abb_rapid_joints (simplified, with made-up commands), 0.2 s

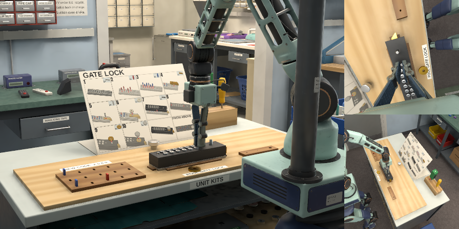R joints -49 24 -44 122 25 44 79, 418 79 956, 0 0 -100, -100 0 0, 8. Torso joints 376. Base. Camera -841 912 1395, 84 -49 -23, -50 -86 0
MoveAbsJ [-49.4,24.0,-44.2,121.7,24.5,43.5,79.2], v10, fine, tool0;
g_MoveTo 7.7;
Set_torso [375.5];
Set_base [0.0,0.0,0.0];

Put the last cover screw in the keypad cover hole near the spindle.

MoveAbsJ [-49.3,23.9,-44.0,121.7,24.5,43.5,78.8], v10, fine, tool0;
g_MoveTo 22.7;
Set_base [-0.1,0.2,0.0];
